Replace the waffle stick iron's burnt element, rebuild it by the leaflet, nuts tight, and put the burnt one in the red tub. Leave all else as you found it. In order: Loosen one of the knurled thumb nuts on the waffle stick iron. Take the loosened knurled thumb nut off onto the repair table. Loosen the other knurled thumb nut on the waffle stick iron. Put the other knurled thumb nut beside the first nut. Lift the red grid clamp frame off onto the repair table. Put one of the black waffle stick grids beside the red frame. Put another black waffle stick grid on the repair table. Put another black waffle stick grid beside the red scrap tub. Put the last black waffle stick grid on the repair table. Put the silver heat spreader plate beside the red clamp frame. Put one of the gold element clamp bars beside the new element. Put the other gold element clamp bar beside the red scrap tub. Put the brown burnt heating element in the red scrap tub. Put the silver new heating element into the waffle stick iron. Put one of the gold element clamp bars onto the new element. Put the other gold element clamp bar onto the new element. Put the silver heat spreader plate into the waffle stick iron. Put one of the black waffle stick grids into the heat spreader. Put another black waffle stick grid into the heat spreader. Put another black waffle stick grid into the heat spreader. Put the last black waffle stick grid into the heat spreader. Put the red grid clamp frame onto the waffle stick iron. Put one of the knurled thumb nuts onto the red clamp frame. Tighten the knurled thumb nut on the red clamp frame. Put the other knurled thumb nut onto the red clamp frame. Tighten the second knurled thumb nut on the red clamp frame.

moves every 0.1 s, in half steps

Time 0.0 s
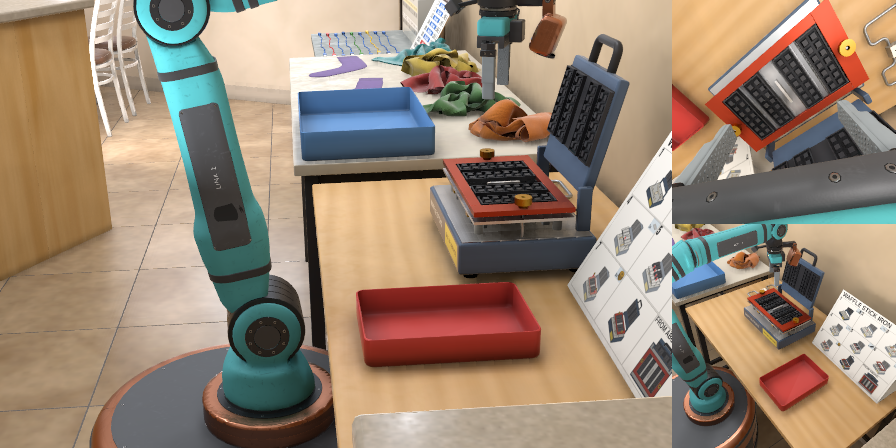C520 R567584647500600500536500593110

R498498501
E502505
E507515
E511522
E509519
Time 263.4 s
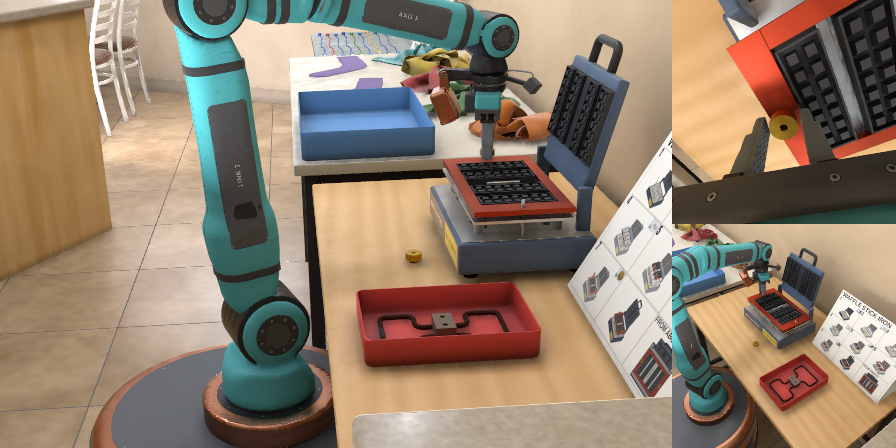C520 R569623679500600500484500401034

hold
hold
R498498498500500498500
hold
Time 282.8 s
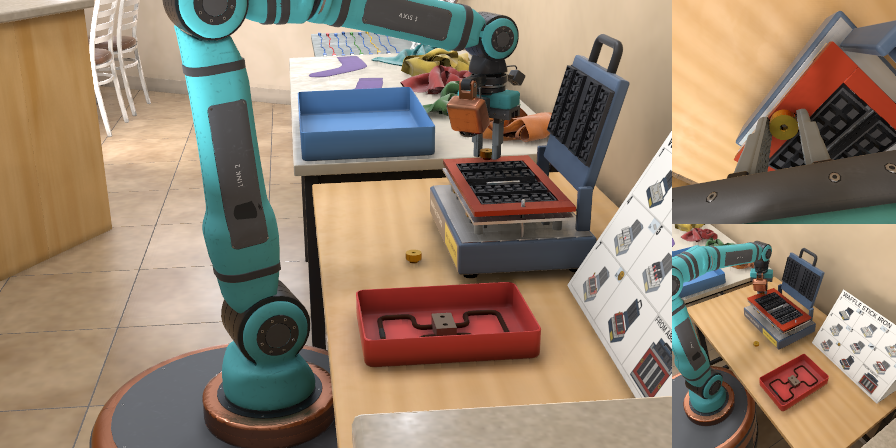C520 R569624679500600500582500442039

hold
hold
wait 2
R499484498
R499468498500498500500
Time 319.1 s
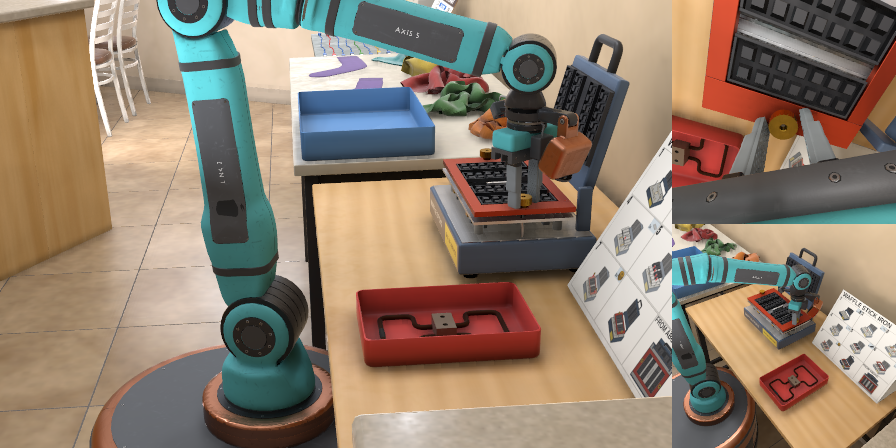C520 R573624608500600500575500566034

R497498500500358500500
R499498501500358500500
R498498501499358498500
R498498501499358498500
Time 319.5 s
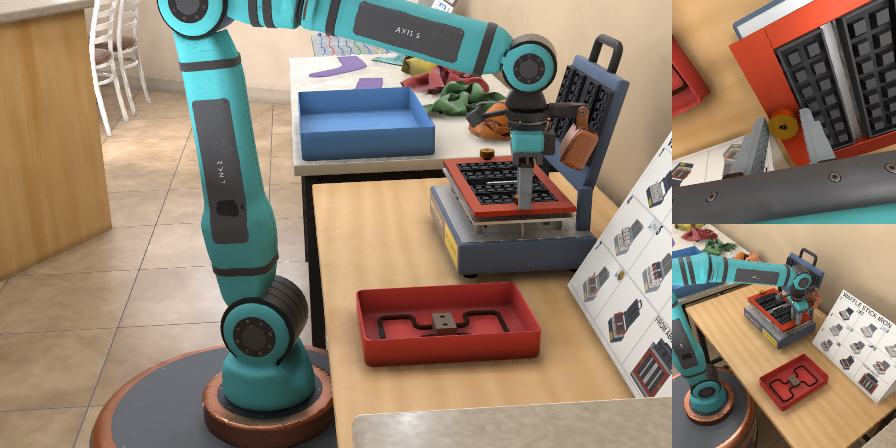C520 R573624608500600500503500600034

R498498500500358500500
R498498500500358500500
R498498499500358500500
R498498499500358500500
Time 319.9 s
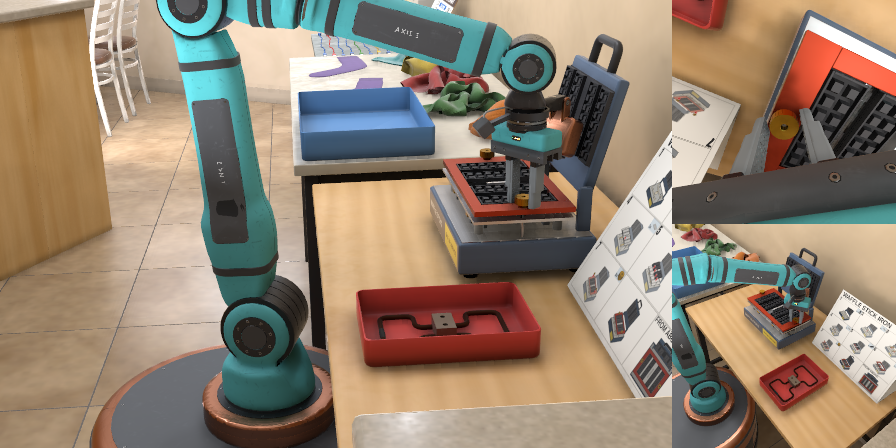C520 R573624608500600500429500571034

R497498500500358500500
R498498501500356500500
R498498501500356500500
R498496501500358500500
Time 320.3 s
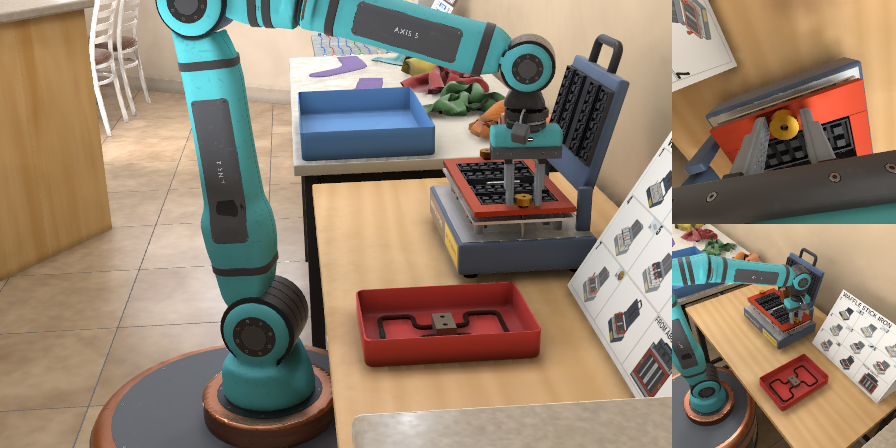C520 R573624608501600500400501496034

R498498500500358500500
R498498500500358502500
R498498499499382502500
R500498500499426502500
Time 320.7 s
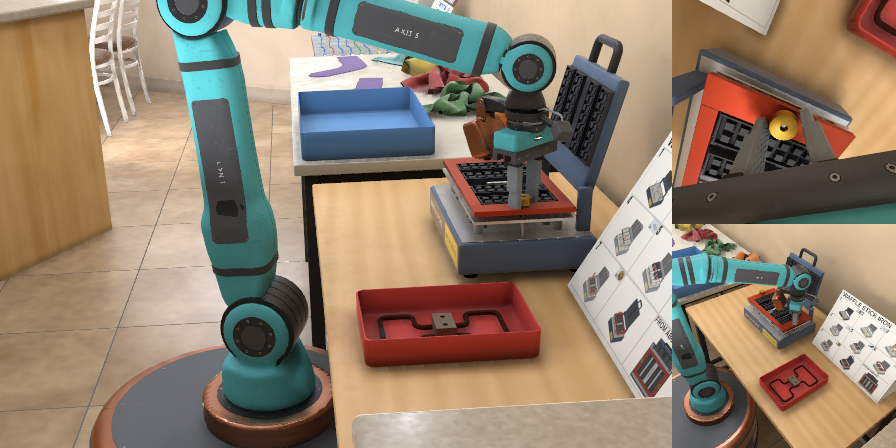C520 R573624608500600500430500429034

hold
R499498501
hold
hold
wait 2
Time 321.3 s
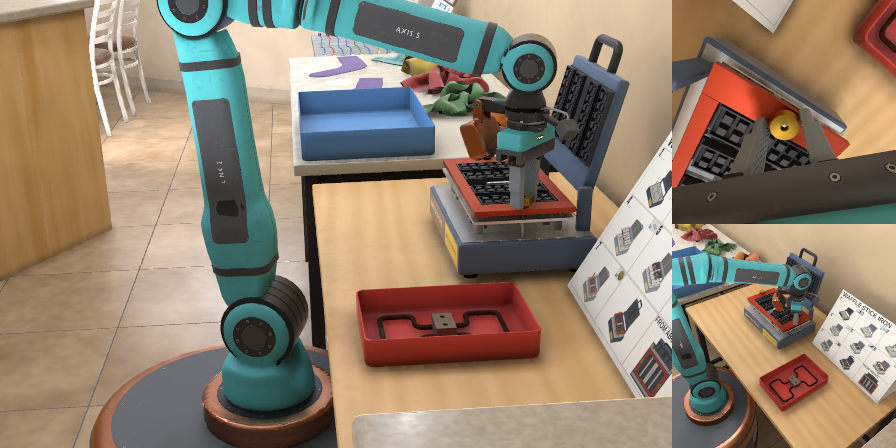C520 R573624608500600500436500423034

R498498501500500500466
hold
hold
hold
R500498500502524499500
